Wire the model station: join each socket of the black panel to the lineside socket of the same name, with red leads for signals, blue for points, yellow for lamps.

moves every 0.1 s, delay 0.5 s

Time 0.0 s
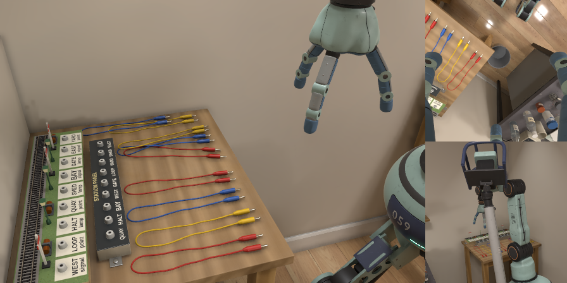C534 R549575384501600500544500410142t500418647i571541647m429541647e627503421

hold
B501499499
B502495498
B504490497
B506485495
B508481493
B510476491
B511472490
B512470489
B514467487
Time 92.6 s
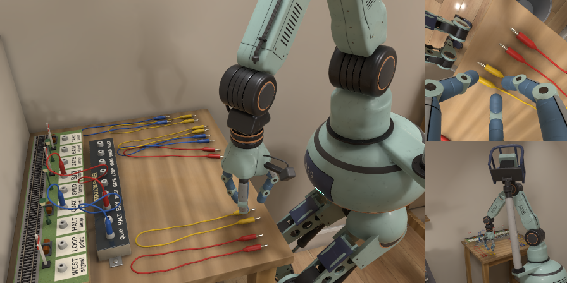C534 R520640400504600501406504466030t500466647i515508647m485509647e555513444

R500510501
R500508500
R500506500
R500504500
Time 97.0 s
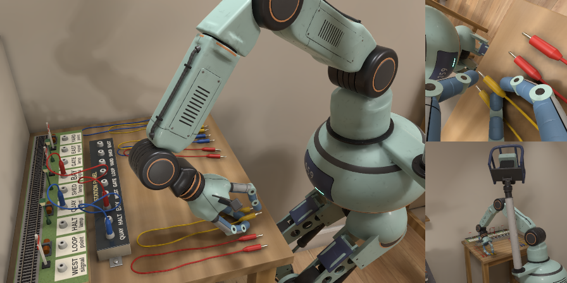C534 R520651401568571522433571478026t500466647i512507647m488507647e524546426

Rt500506500
Rt500506500
Rt500506500
Rt500506500
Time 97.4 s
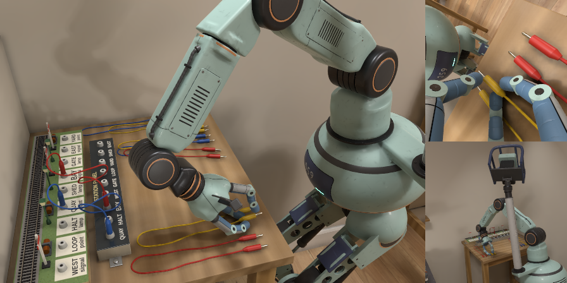C534 R519651401567571522433571478021t500472647i512507647m488507647e524546426

Rt500506500
Rt500506500
Rt500506500
Rt500502499i496498499m504498499
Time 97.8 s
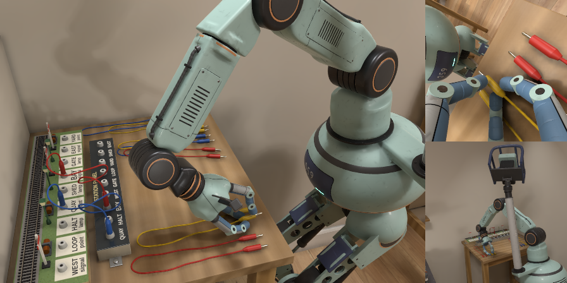C534 R519651401567571522433571478016t500480647i512507647m488507647e524546426

Rt500506497i490495496m510495496
Rt500509495i485492492m515492492
Rt500510495i484492491m515492491
R500500500500500501500
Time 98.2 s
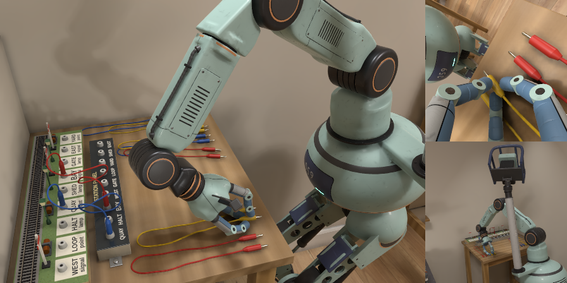C534 R519651401567571522433571478012t500487647i512507647m488507647e524546426

R500499501499500504500
R501498501498500508500
R503498501497500511500
R503497500496500513500
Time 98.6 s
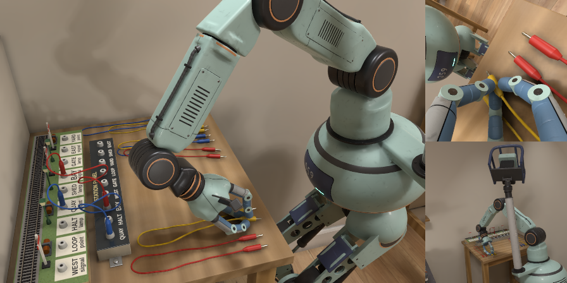C534 R519651401567571522433571478006t500490646i511505647m489505647e524546426

R504495500495500514500
R504494501495500515500
R505493502495500515500
R506491501495500515500
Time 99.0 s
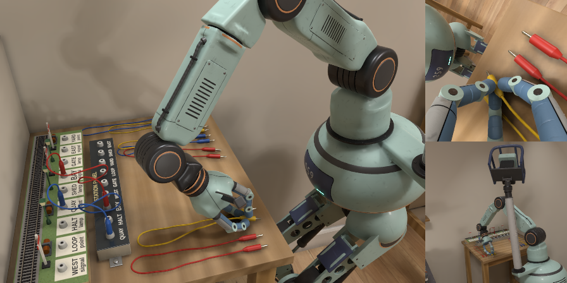C534 R520651401561577520427564477006t500490645i511505647m489504646e526542427

R505489501495500516500
R505486501495500517500
R504485501495500518500
R503487501495500516500
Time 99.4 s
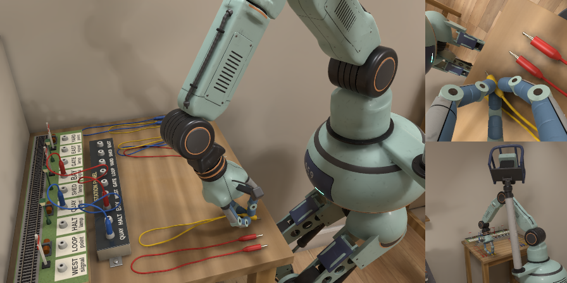C534 R521649401543589514415545473006t500491645i511505647m489504646e535531432

R501493501497500509500
R500498500
hold
hold
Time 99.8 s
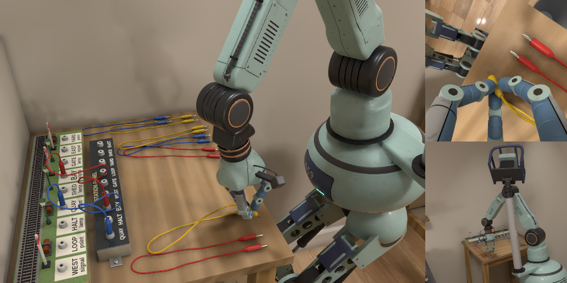C534 R522644402520598506407521470006t500491645i511505647m489504646e547519439

hold
R487496498499497503500
R472491495498494507500
R463489494497493510500
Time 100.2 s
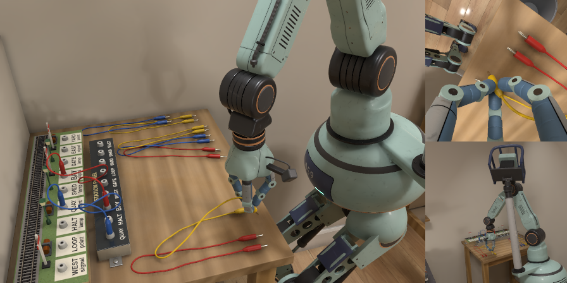C534 R523642402508600502405508469006t500491645i511505647m489504646e554514444

R457487493496492511500
R455486492496491512500
R454486492495490512500
R455487493495491511500
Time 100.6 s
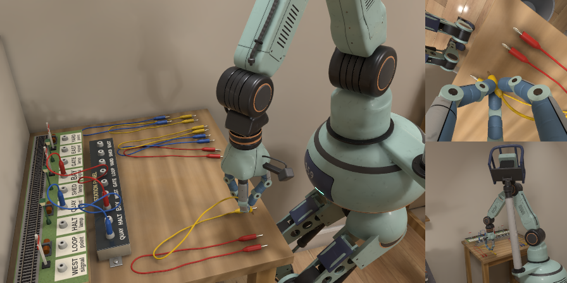C534 R519641401505600501406505466006t500491645i511505647m489504646e554514444

R455487492494491511500
R455488492494491511500
R454489492493491511500
R454492491493491511500
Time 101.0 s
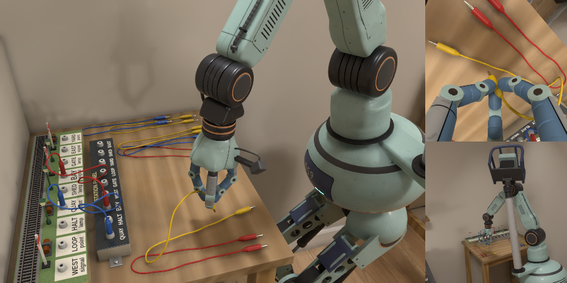C534 R500635397489599495412488455006t500491645i511505647m489504646e553514445

R455495491493492511500
R455498492494494508500
R457502497496496505500
R469506508
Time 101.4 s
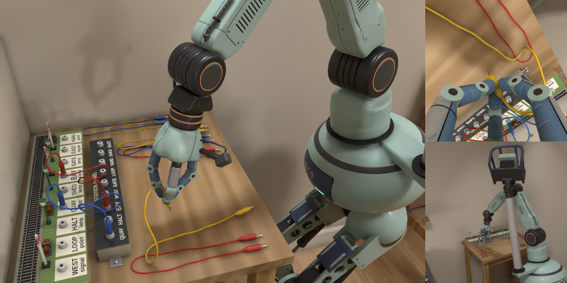C534 R479629393475595483422470445006t500491645i511505647m489504646e549516446

R482508517
R492510516500500501500
R497512509i485492491m515494492
R500509503
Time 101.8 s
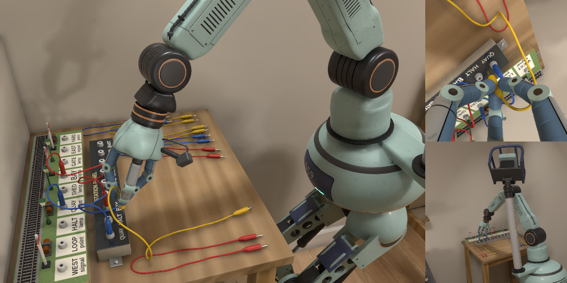C534 R459627389466590471433456441006t500491645i511505647m490504646e541520445

hold
hold
hold
hold
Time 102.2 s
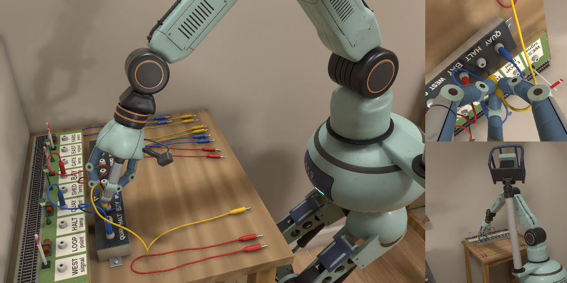C534 R451631394465589470434454440006t500491645i511505647m490504646e536524445

hold
hold
hold
hold
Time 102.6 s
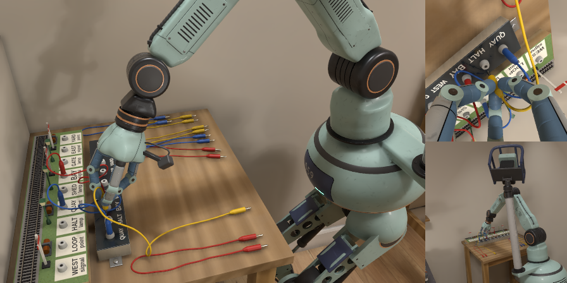C534 R451633395465589470434454440006t500490645i511505647m490504646e535525445

hold
hold
R501503500
R502505500
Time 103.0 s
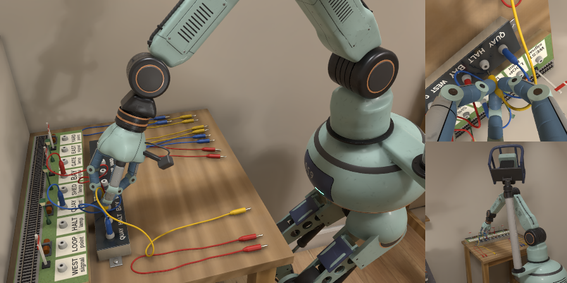C534 R451633395465589470434454440006t500490645i511505647m490504646e535525445

R502506500
R501505500500500499500
R500503500
R499502500
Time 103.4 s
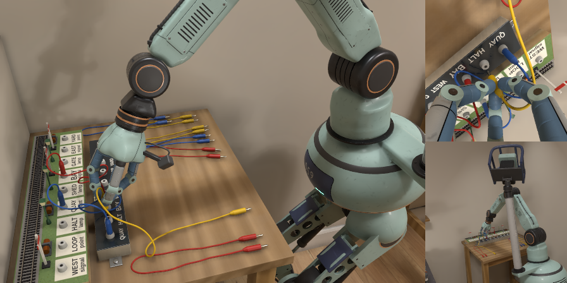C534 R451633395465589470434454440006t500490645i511505647m490504646e535525445

R498502500
hold
R500502500
hold
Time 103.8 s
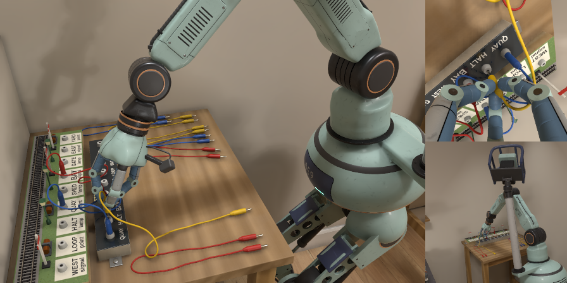C534 R452635394465589470434454440006t500490645i511505647m490504646e534526445

hold
R500501500
hold
hold
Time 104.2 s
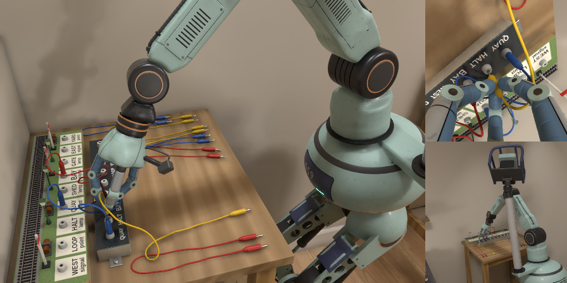C534 R451636394466589470434454440006t500490645i511505647m490504646e533526444

hold
R500502500
R500505500
R500506500
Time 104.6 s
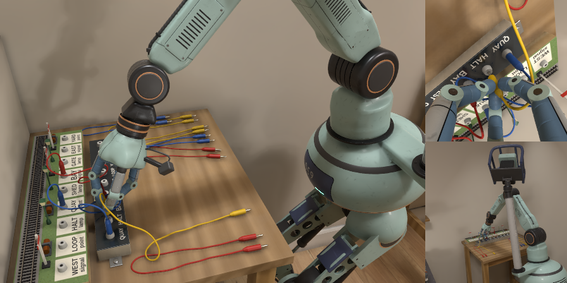C534 R452636394465589470434454440006t500491645i511505647m490504646e533526444

R501507500
hold
hold
hold
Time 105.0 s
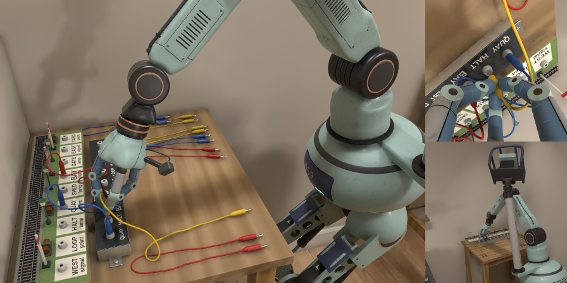C534 R452637394465589470434454441006t500491645i511505646m490504646e533526444

R500501500t500505498i488494494m511495494
R500500500t500502499i496498498m504498498
R499498498503501495500t500499500i501501500m499501500
R499496498507503491500t500497500i503502500m497502500
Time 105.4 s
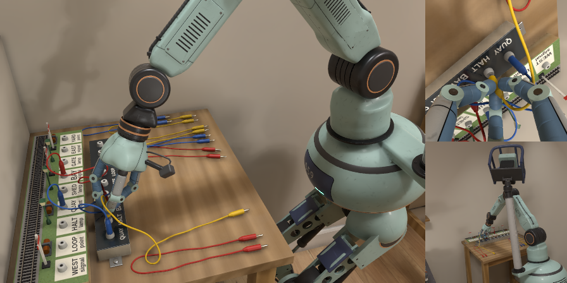C534 R452638394465589470434454441005t500491645i511505646m490505646e533527444

R498495498508505489500t500497500m497502500
R497494498508505489500
R497495498509505489500t500498500i501501500
R498495498509505489500t500497500i501501500m499501500
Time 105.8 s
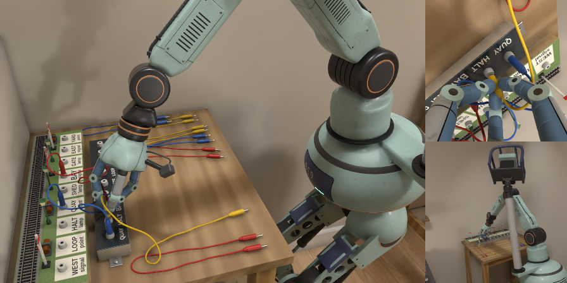C534 R452638394465589470434454441006t500490646i511505647m489505646e533527444

R498495498508504488500t500497501
R498496499507504489500m500501500
R499498499505503494500i500501500
Ri500502500
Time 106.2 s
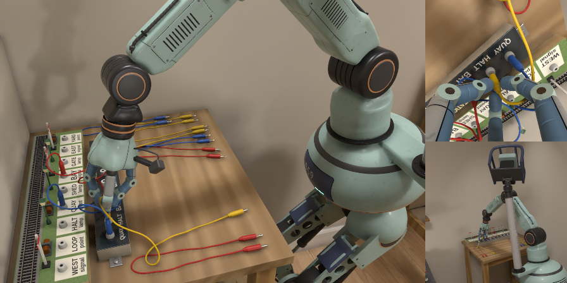C534 R451636394480597484424474441013t500487646i514507647m486507647e530531441

hold
hold
hold
hold
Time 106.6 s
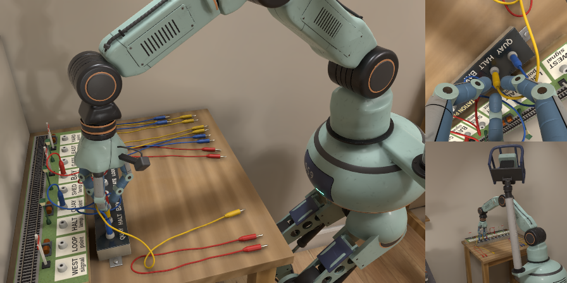C534 R451634394495600496417494444016t500484646i514507647m486508647e524539436

hold
Rt500505500i496498500m505498500
Ri496497500
Rt500505500i496497500m505498500
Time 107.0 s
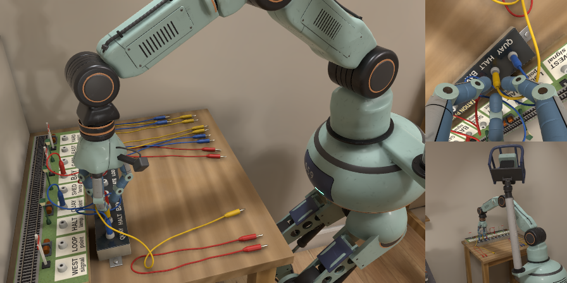C534 R451634394495600497417495444016t500484647i514508647m486508647e524540436

Rt500501499i499499499m502499499
Rt500509495i488493493m512493493
Rt500501499i499500499m501499499
Rt500507497i491495495m509495495
Rt500502500i495498498m505497498
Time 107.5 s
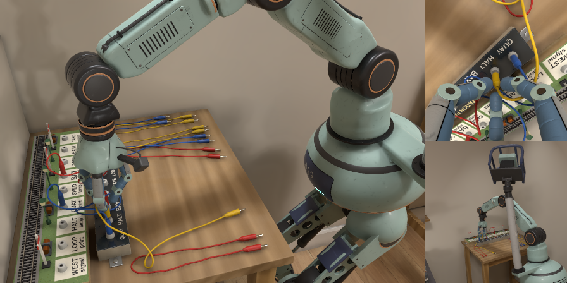C534 R451634394495600497417495444010t500487647i512507647m489507647e524540436

R500502500
R500505500t500502499
R500508500
R500510500
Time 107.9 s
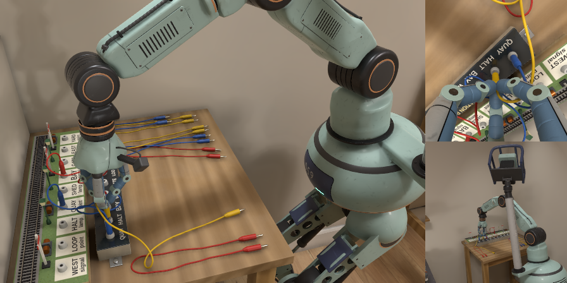C534 R451634393495600497417495444001t500492645i508504645m493504645e524540436

R500512500500500499500
R500515500
R500517500
R500518500t500504499i494497497m506497497
R500514500t500505498i492496496m508496496
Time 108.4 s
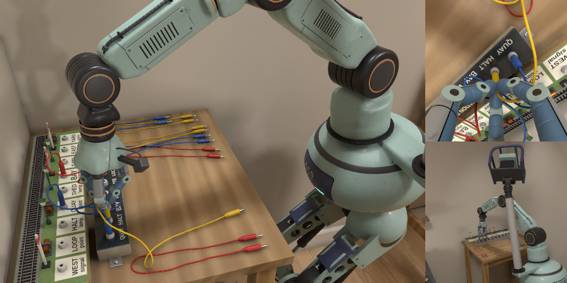C534 R451634393495600497417494444001t500492645i508504645m493504645e524540435

R500513500t500506498i491496496m509495495
Rt500507497i490495495m511495494
Ri489494495m512494494
Rt500508496i488494494m513493493
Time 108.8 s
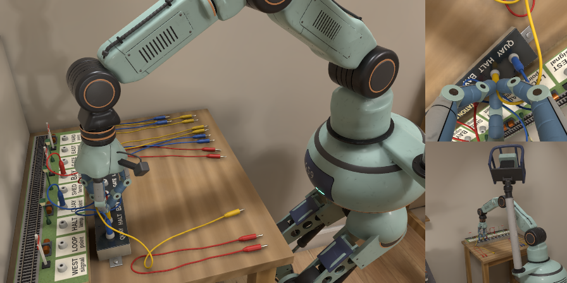C534 R451637393495600497417494444002t500492645i509504645m492504645e523541435

R500509500t500507497i489494495m511494495
R500503500t500501499i495498498m505498498
R500497500t500495501i502502500m498502500
R500490500t500493501i504503501m495503501
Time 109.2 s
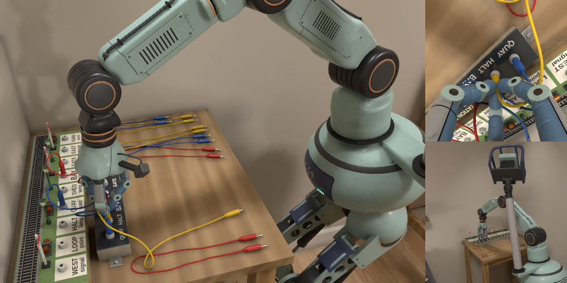C534 R451637394495600497417494444003t500492645i509504645m491504645e523541435

R500487500t500493502i505504501m495504501
Rt500496501m496503501
Ri502501501
hold
hold
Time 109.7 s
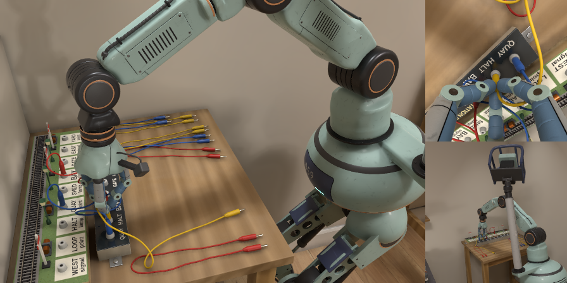C534 R451637394496600497417495444004t500490645i510505646m491505646e523541435

Rt500489500i501501500m499501500
Rt500482500
hold
hold
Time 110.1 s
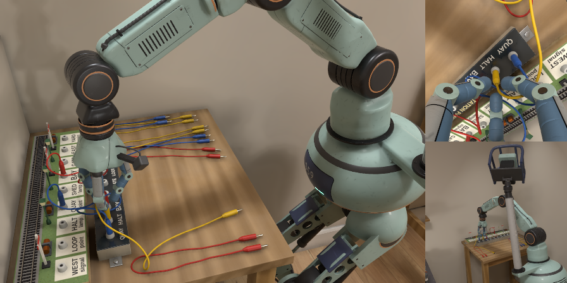C534 R451633394496600497417495444016t500484647i514508646m486508647e524540436

hold
hold
hold
hold
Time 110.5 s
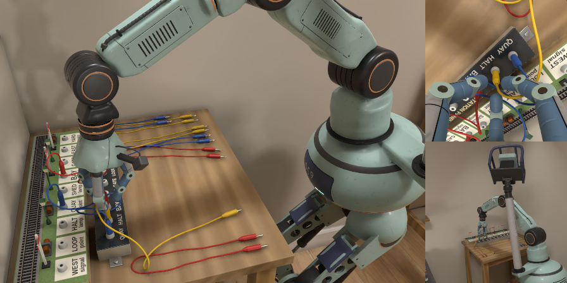C534 R451633394496600497417495444020t500479647i514508647m486508647e524540436

hold
R500486499
R502474499
R517477502
R534486506501501499500
R544495508501502498500
R545503508501502498500
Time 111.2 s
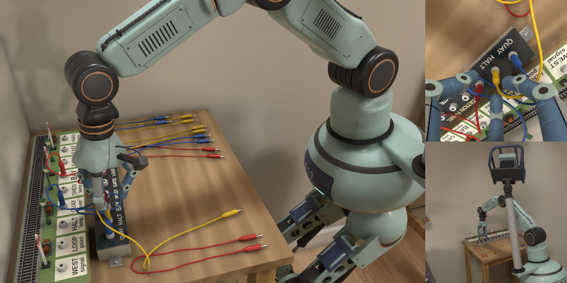C534 R451633394496600497417495444029t500466647i515508647m485509647e524540436

R543509508501502498500
R544512508501502498500
R544514508501502497500
R542515507501501497500
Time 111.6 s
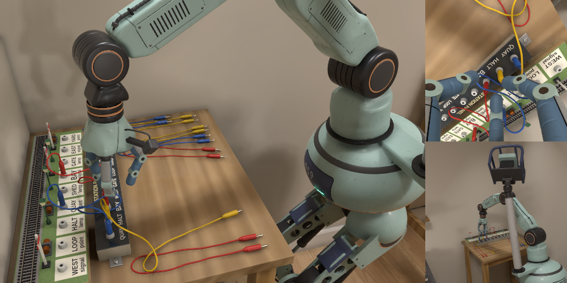C534 R458625395496600498417495445030t500466647i515509647m485509647e530531438

R542516507501502498500
R542516507501502498500
R540515507501501497500
R536513506501501497500
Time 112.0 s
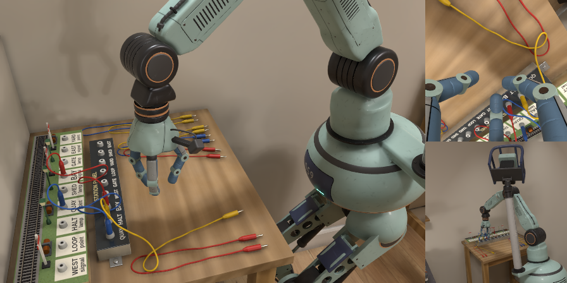C534 R478628399498600499415498448030t500466647i515509647m485509647e541521442

R530511505501502498500
R522508504
R512505502
R504502501
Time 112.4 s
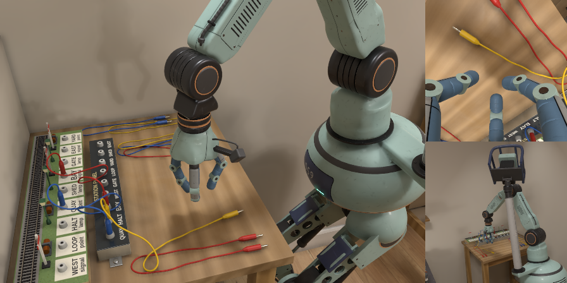C534 R497635402501600500413501450030t500466647i515509647m485509647e548517444

hold
hold
R500509500500501500500
R501518499500502500500
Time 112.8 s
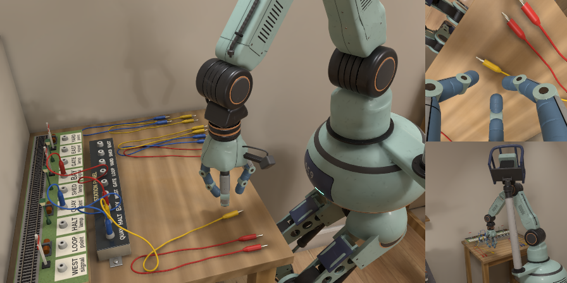C534 R510639405503600502413504452030t500466647i515509647m485509647e552514445

R501520499500502500500
R501517500500502500500
R501514501
R500511500
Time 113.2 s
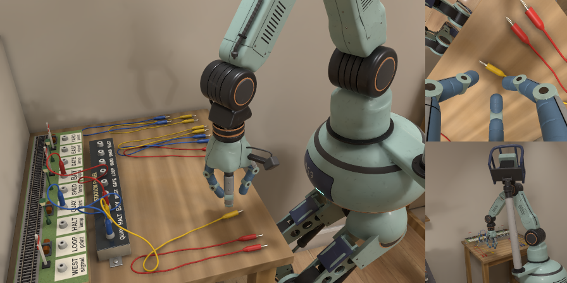C534 R512640405503600502412504452030t500466647i515509647m485509647e552514446

R500508500
R499506500
R500504500
R500503500
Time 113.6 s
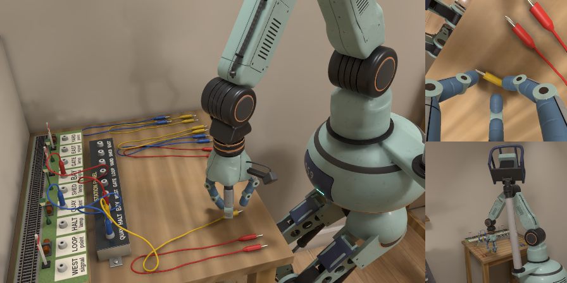C534 R512648405504600502411504454030t500466647i515509647m485509647e548517442

hold
hold
Ri499499500m501499500
hold
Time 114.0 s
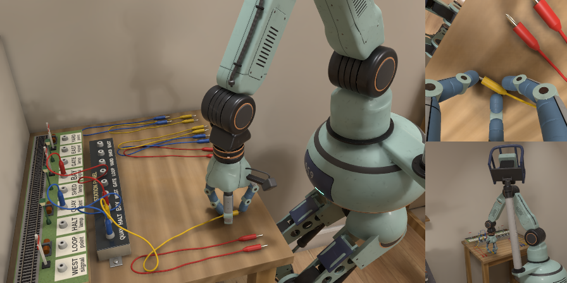C534 R512652405504600502411504455030t500466647i515509647m485509647e546519440

hold
Ri499499500m501499500
Ri499499500m501499500
Rt500501500m501499500
